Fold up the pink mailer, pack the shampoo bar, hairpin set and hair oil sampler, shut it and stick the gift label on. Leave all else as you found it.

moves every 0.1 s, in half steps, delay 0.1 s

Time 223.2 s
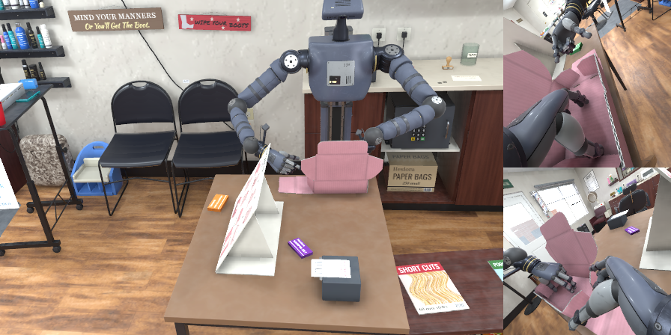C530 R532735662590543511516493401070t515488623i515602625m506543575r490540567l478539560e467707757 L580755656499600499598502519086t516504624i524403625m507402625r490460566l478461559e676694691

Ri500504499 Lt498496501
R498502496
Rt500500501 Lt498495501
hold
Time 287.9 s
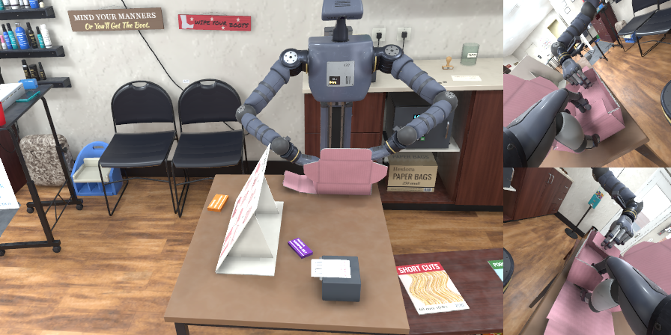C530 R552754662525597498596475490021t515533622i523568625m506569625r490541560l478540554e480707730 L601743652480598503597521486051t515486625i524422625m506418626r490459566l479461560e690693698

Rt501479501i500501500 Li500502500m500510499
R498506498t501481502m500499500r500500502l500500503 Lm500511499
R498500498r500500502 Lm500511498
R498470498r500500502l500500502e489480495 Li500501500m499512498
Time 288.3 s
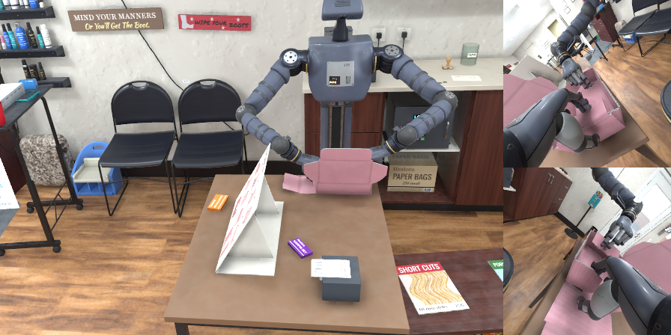C530 R552753662524597498596476490034t516520623i523570625m506569625r490541564l478539558e479706730 L601743652480598503597521486051t515486625i524422625m507418626r490459566l479461560e690693698

R498428498t500489502
R502414498504506498500t499505501l501500501 Li500499500
R502434500510516495500t499512500
R500460498515526492500t499513499 Li500498501m500507500
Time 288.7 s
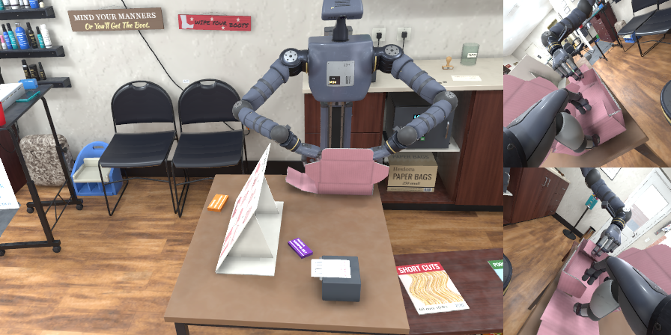C530 R552738662525597499595475484038t515516625i523569625m506569625r490541566l479539560e475700730 L601743652480598503597520486049t515486625i524422625m506423624r490459566l479461560e690692698

R498482498517532490500 Lt500499500
R498494498517532490500t500503500 Li500499500m500506500
R496496498517532492500
R496496500517532492500 Lm500505500
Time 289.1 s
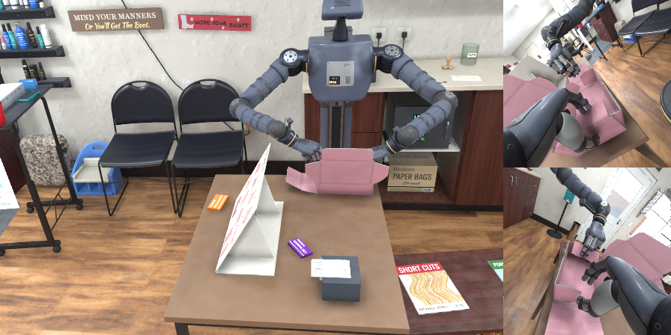C530 R552735662532594505587473458030t515524624i523569625m506569625r490541566l479539560e472699734 L601743652480598503597520486050t515486625i524421625m506423625r490459566l479461560e690692698

R496498500517532490500
R498498500517532490500e484490518 Lt500498499m500504500
R498500500517534492500
R498500500517534492500
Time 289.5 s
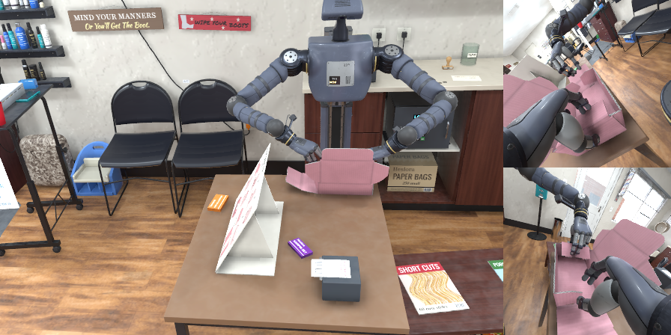C530 R551734663540591508571475434030t515524624i523569625m506569625r490541566l479539560e469697738 L601743652480598503597520486049t515486624i524420625m506422625r490459566l479461560e690693698

R496500500517532490500 Lm500503501
R496500500517532490500 Lt500499500
R496500502517532492500 Lm500503501
R498500502517532492500 Lt500499501
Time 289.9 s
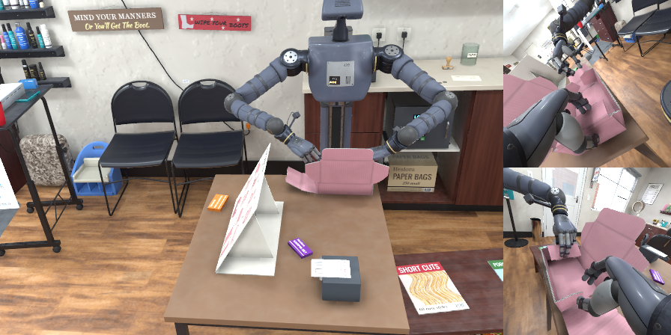C530 R550734663548587509551480416030t515524624i523569625m506569625r490541566l479539560e466696742 L601743652480598503597520486049t515485624i524420625m506422625r490459566l479461560e690693698

R498500500519532490500 Lm500503501
R496500500519534490500 Lt500500501
R496500500517534492500 Lm500502501
R496502502517532490500 Lm499502501
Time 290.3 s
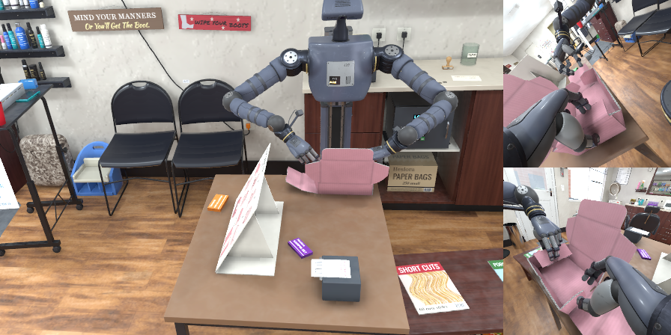C530 R550733663556583507527490404030t515524624i523569625m506569625r490541566l479539560e464695745 L601743652480598503597520486050t515485625i524420625m507422625r490459566l479461560e690692698

R498502502517532490500
R498502500517534492500
R496502502519534492500
R496500502519532490500
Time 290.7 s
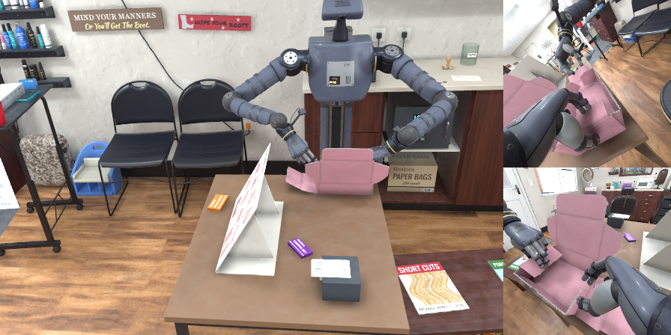C530 R549733664563578503501502400030t515524624i523569625m506569625r490541566l479539560e464697747 L601743652480598503597520486050t515485625i524420625m506421625r490459566l479461560e690692698

R498502502517532490500
R498502500515530492500 Lm500501500
R498500500513524493500e502504500
R500500500510514495500
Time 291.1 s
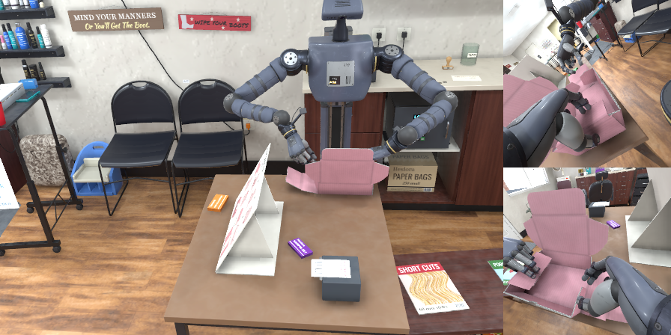C530 R549733665568574497480514403030t515524624i523569625m506569625r490541566l479539560e465699748 L601744652480598503597520486050t515485625i524420625m506421625r490459566l479461560e690693698

R500502498504506500500 Lm500501501
hold
Lt500500499
hold
Lm500501502
hold
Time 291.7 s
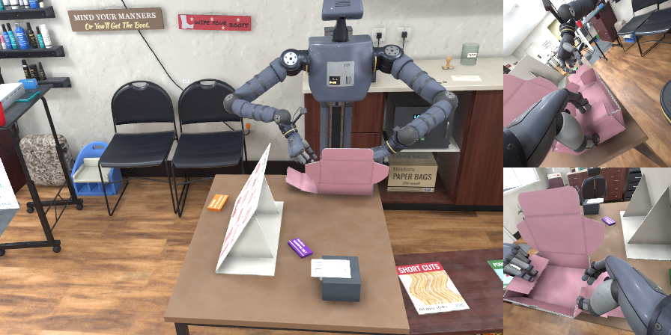C530 R549733664568574496478516404030t515524624i523569625m506569625r490541566l479539560e465699748 L601744652480598503597520486050t515485624i524420625m506421625r490459566l479461560e690693698

hold
R500502498
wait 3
Rt500498501i501504501m500501501
Rt500483502i501521500m500513501r500500506l500500502 Lm500501501
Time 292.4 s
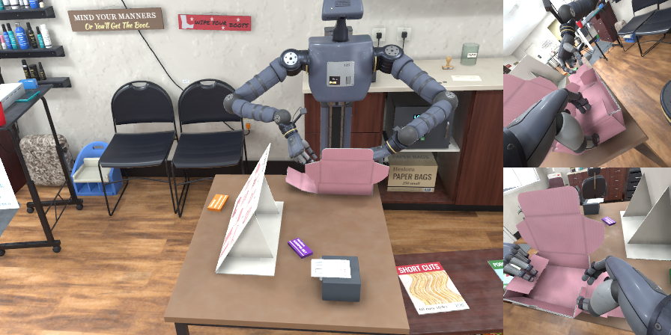C530 R549734664568574496478516404031t515523625i523570625m506569625r490541566l479539560e465699748 L601743652480598503597520486050t515485624i524420625m506421626r490459566l479461560e690693698

Rt498464498i499537495m500534497r498511532l500501518
Rt499451487i498550484m498550488r496548548l496523542
Rt499459483i497536485m498544484r496580534l490564537
Rt499474484i498521488m498526488r498571509l487582505
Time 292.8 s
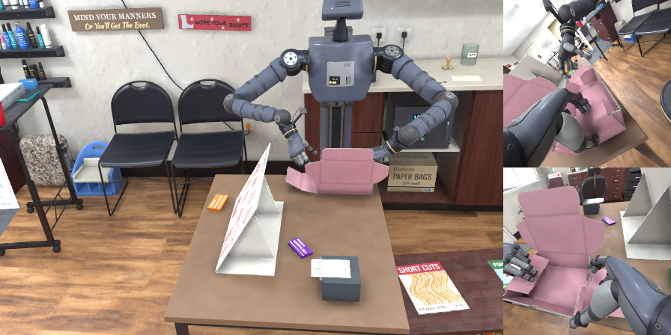C530 R549734664568573496478516404096t514475616i522620614m505618616r486583616l475562603e465699748 L601743652480598503597520486050t515485624i524420625m506421626r490459566l479461560e690693698

Rt501489491i499509493m499513492r502540493l492560484
Rt502495495i500505496r502516493l499527481
Rr501510495l503508492 Lm500501500
R501512494494500497500r500507496l502504496
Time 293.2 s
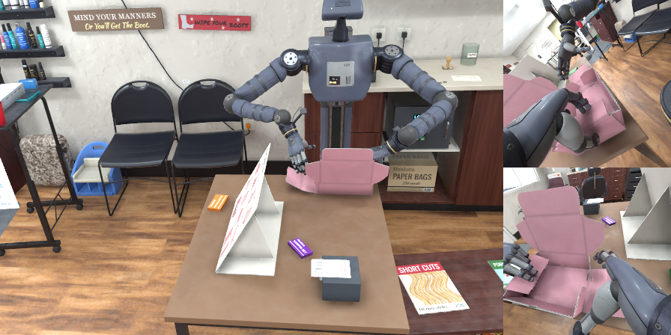C530 R549734664568574496478516404096t515464607i521629607m504630609r487627607l468624585e465699748 L601743652480598503597520486050t515485624i524420625m506421625r490459566l479461560e690693698

R501528486483498492500
R500538484475496490500
R500540484473496489500
R502546482475496488500
